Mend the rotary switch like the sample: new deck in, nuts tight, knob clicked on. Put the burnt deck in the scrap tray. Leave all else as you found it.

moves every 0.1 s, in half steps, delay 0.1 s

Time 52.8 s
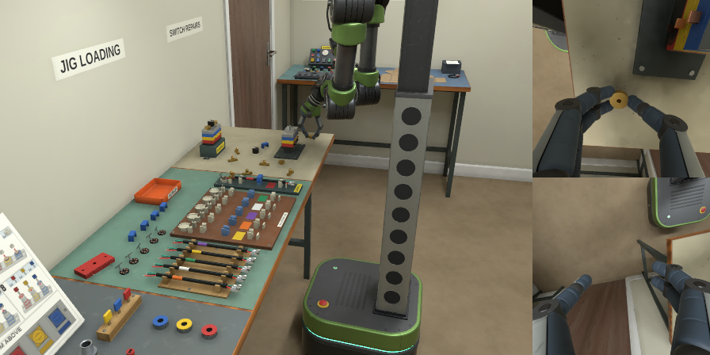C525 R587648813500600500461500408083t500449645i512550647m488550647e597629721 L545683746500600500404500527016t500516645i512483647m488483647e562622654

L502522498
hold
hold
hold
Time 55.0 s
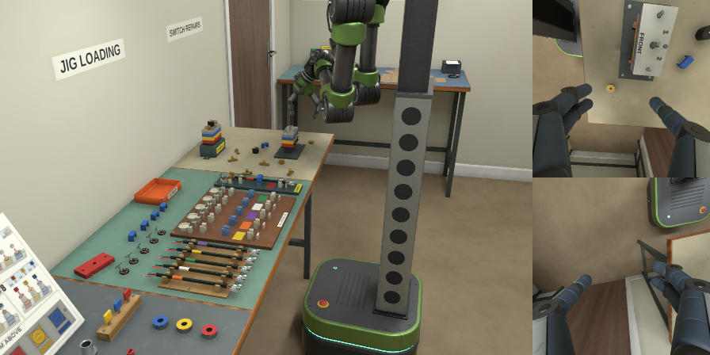C525 R587648813500600500461500408083t500449645i512550647m488550647e597629721 L536653736500600501404500527079t500549645i512452647m488453647e560624649

L426482422
L430490428
L453504449
L473516471
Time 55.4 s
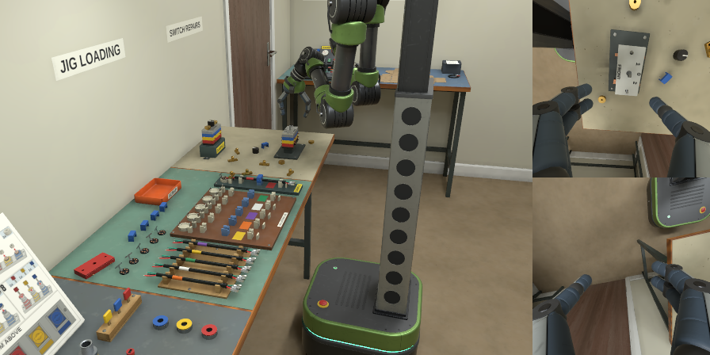C525 R587648813500600500461500408083t500449645i512550647m488550647e597629721 L525650725500600500404500527079t500549645i512452647m488453647e558626642

L492516488
hold
hold
hold
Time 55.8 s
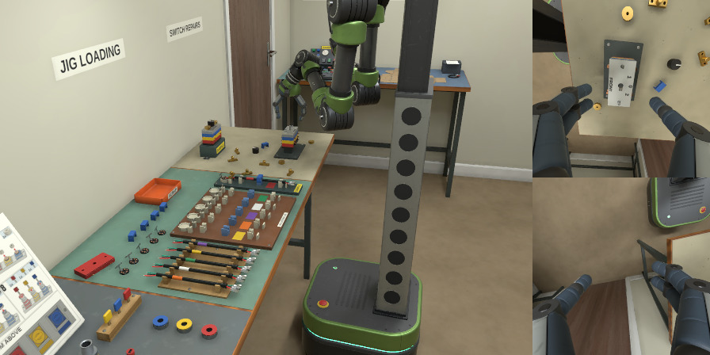C525 R587648813500600500461500408083t500449645i512550647m488550647e597629721 L521652722500600500404500527079t500549645i512452647m488453647e558627639

hold
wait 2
L500516498t500495500i500504500m500504500
L500538496i500505500m500505500
L502576496t500495500i500505500
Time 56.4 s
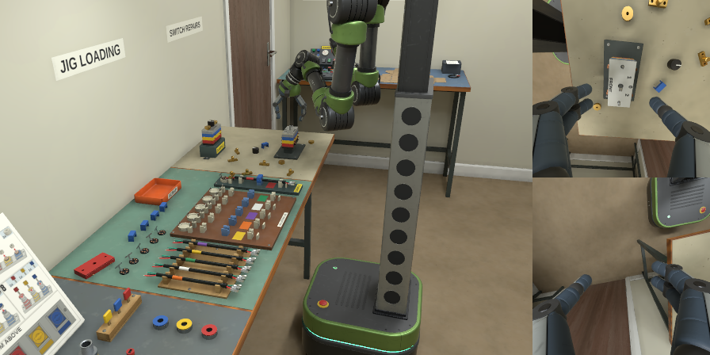C525 R587648813500600500461500408083t500449645i512550647m488550647e597629721 L521652722500600500404500527079t500548645i512452647m488453647e558627639

L502602496t500495500i500505500m500505500
L502604496t500495500i500505500m500505500
L502588496t500495500i500505500m500505500
L502560498t500495500i500505500m500505500
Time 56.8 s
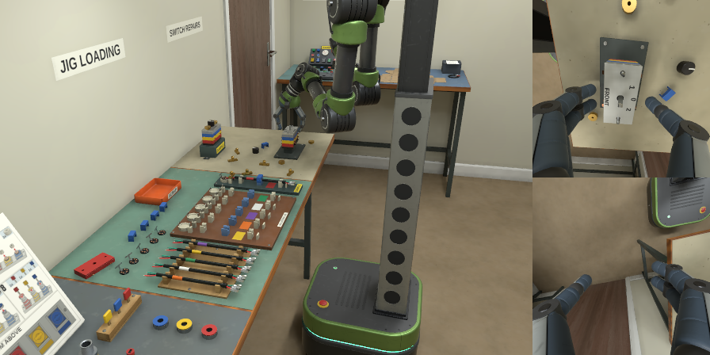C525 R587648813500600500461500408083t500449645i512550647m488550647e597629721 L521666722500600500404500527066t500542645i512458647m488459647e558628635

L502538498t500495500i500505500m500505500
Lt500495500i500505500m500505500
Lt500495500i500505500m500505500
Lt500495500i500505500m500505500
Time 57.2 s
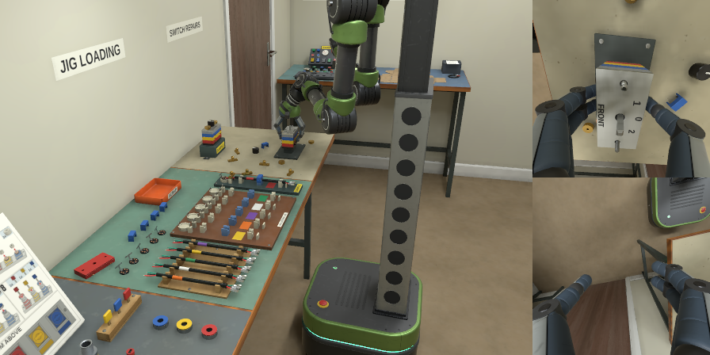C525 R587648813500600500461500408083t500449645i512550647m488550647e597629721 L521674722500600500404500527055t500536645i512464647m488464647e559628634

Lt500495500i500505500m500505500
Lt500495500i500505500m500505500
Lt500495500i500505500m500501500
Lt500496499i500503499m500504499
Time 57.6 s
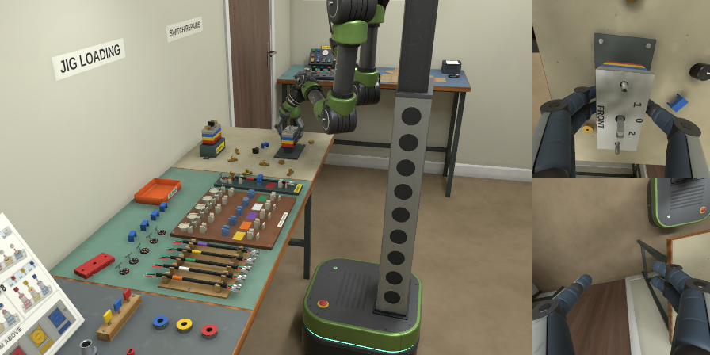C525 R587648813500600500461500408083t500449645i512550647m488550647e597629721 L521675722500600500404500527045t500531646i512469647m488469647e559628634

Lt500488497i500509498m500510498
Lt500480494i500516496m500517496
Lt500479493i500517496m500518496
Lt500478493i500518496m500519495
hold
R492498494500496500500t500501500i500499500m500499500 L502490496
R476498491500490500500 L502478496t500479493i500518495
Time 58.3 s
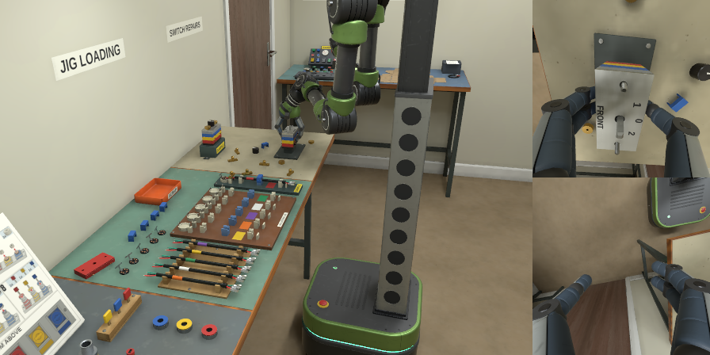C525 R587648813500600500461500408083t500449645i512550647m488550647e597629721 L521675722500600500404500527042t500529645i512470647m488470647e559628634

R447498481500480500500 L502462496
R413498470500466500500 L500450498
R387498457500454500500 L500440498
R371498445500446500500 L500436498
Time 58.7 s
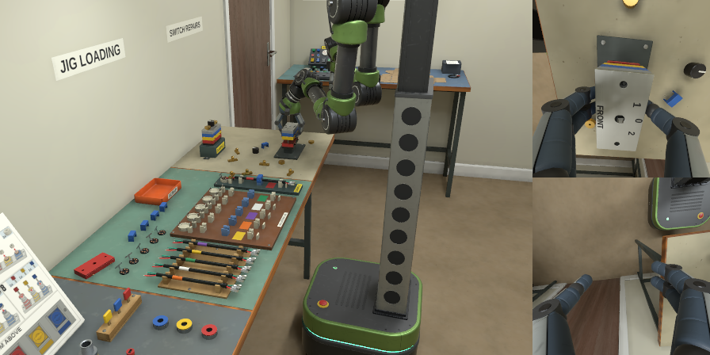C525 R577648811501600500472500404082t500450645i512549647m488549647e598629720 L521669722500600500404500527042t500529645i512470647m488470647e559628634

R368498433500444502500 L502434498
R370500423500442502500 L502436498
R378500411500442502500 L500436494
R383500401500440502500 L494436488500498500500
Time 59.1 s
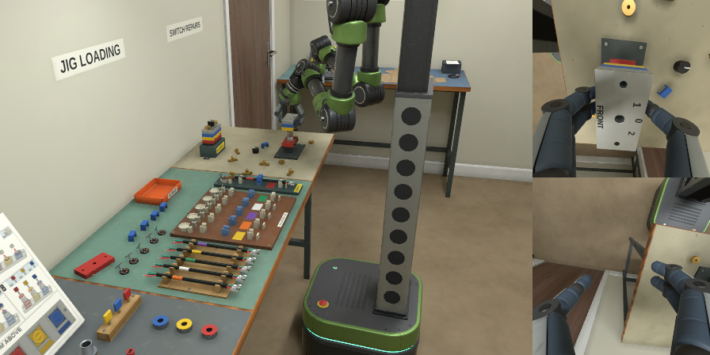C525 R556648801501600500503500400082t500450645i512549647m488549647e600629719 L521659722500600500404500527042t500529645i512470647m488470647e558628636

R393498393498440502500 L477444467500494500500
R401498383498440502500 L454454437500486500500
R413498374498440502500 L435470406500480500500
R422498366498440502500 L425482386500476500500
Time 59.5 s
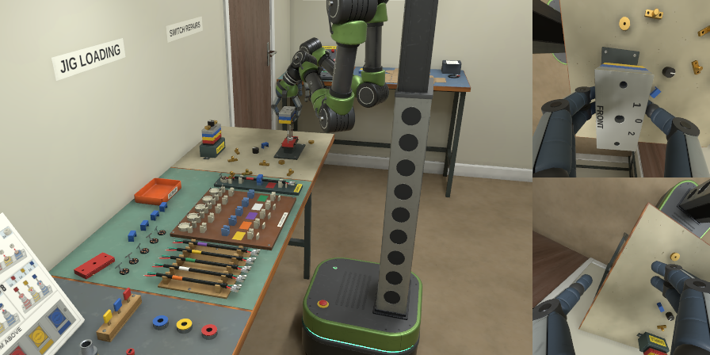C525 R539648784501600501535500406082t500450645i512549647m488549647e604629717 L517651716500600500403500523042t500529645i512470647m488470647e557628636

R432500360498440502500 L423490376500474500500
R442500357498438502500 L427492370500472500500
R452500355498438502500 L430494368498470500500
R462500351498436500500 L436494366498468502500
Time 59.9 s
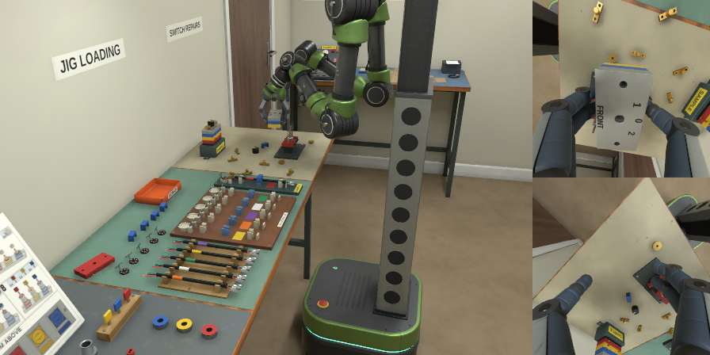C525 R527648762500600501564500423082t500450645i512549647m488549647e610628718 L504649697501600501400501509042t500529645i512470647m488470647e558629627

R472500349498436500500 L442496363498468502500
R480500348498436500500 L448496361498466502500
R486502354498440500500 L454496357498464500500
R490506364498444502500 L460494355500462500500
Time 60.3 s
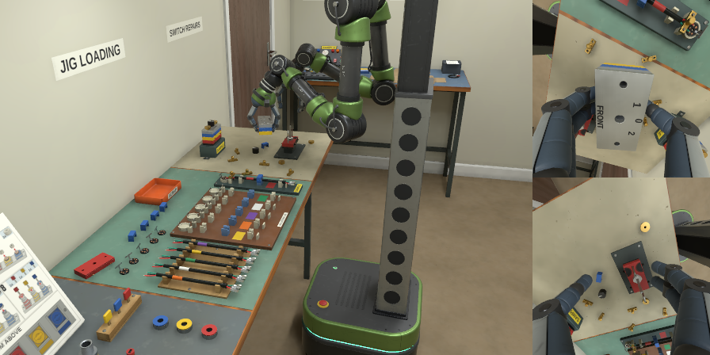C525 R522648739501600501587500450082t500450645i512549647m488549647e615627722 L494649675500600501400500491042t500529645i512470647m488470647e563629618

R497514392498456500500 L466494355500462500500
R500522430498472500500 L470496355498460502500
R503524466498486500500 L476496355498460502500
L482496352498458502500
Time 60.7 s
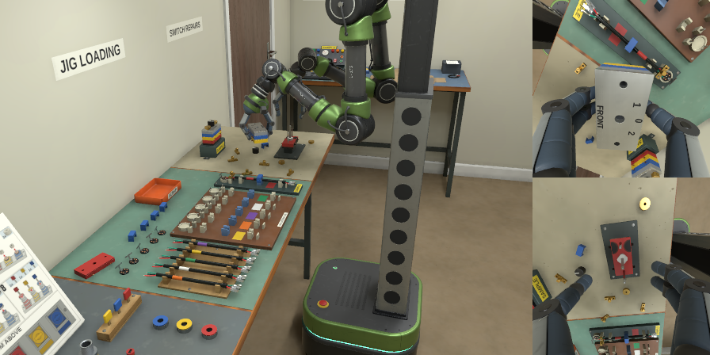C525 R521650723501600501596500471082t500450645i512549647m488549647e617627726 L488649652501600501405501470042t500529645i512470647m488470647e569629614

R502508496 L488494350498456500500
L494496350498456500500
L498496350498454500500
L504496350498454502500
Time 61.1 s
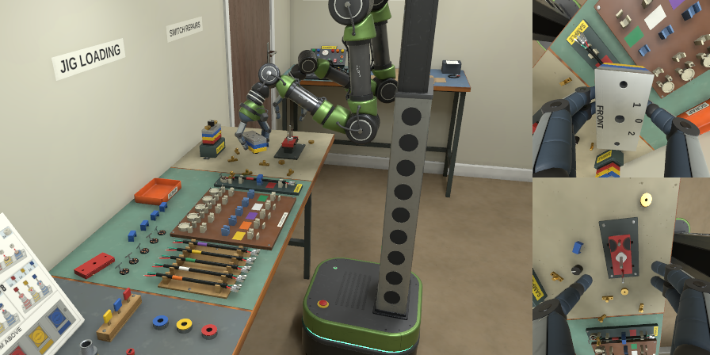C525 R521652722500600500596500472082t500450645i512549647m488549647e618627727 L486648628501600501414501448042t500529645i512470647m488470647e576628615

L508496352498454502500
L512496352498454500500
L516496352498454500500
L520494351498454500500
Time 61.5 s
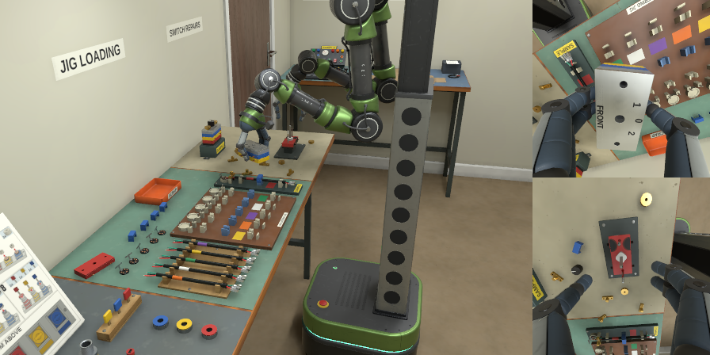C525 R521652722500600500596500472082t500450645i512549647m488549647e618627727 L487648604500600501430501428042t500529645i512470647m488470647e578628619

L526494351498456500500
L530496353498456500500
L532496353496458500500
L534496357496460500500
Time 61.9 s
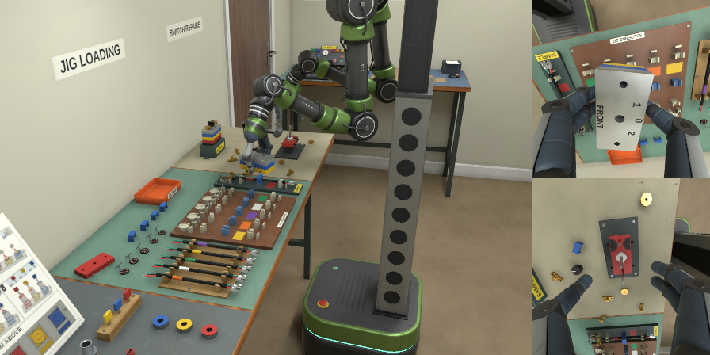C525 R521652722500600500596500472082t500450645i512549647m488549647e618627727 L491648581500600501450501413042t500529645i512470647m488470647e573629623

L533496375498466500500
L527496401498474500500
L520496435498484500500
L511496466
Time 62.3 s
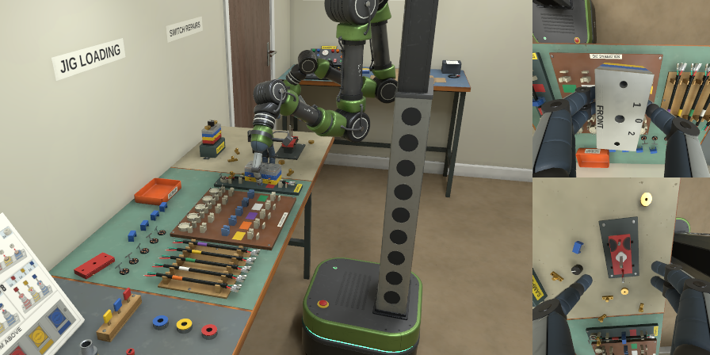C525 R521652721500600500596500472082t500450645i512549647m488549647e618627727 L495647562499600501466501406042t500529645i512470647m488470647e566629622

hold
hold
hold
hold
hold
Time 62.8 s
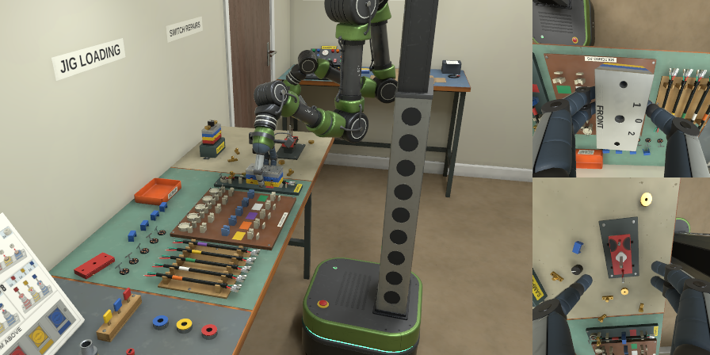C525 R521652722500600500596500472082t500450645i512549647m488549647e618627727 L496647559500600500469500405042t500529645i512470647m488470647e565629621

hold
R502500504 L502498504
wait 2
L504496502
hold
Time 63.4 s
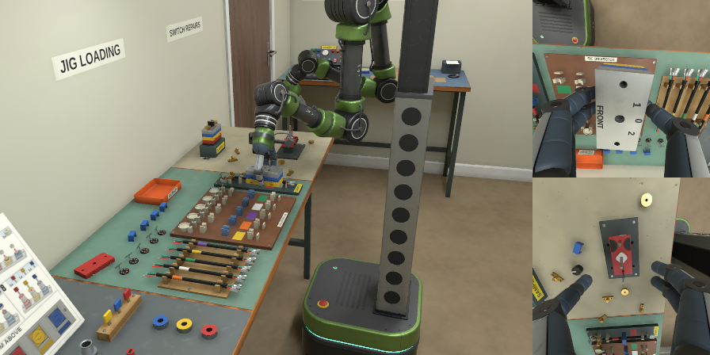C525 R521652722500600500596500472082t500450645i512549647m488549647e618627726 L496647559500600500468500405042t500529645i512470647m488470647e565629621

hold
hold
R502518502t500505500i500495500m500495500
R502542502
R502582502t500505500
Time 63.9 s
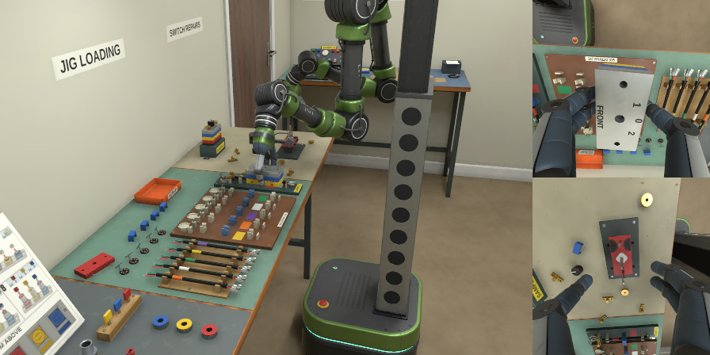C525 R521653722500600500596500472078t500452645i512547647m488547647e618627726 L496647559500600500468500405042t500529645i512470647m488470647e565629621

R504612502498498500500t500505500i500495500m500495500
R504616502t500505500i500495500m500495500
R504600500t500505500i500495500m500495500
R504570500500500502500t500505500i500495500m500495500
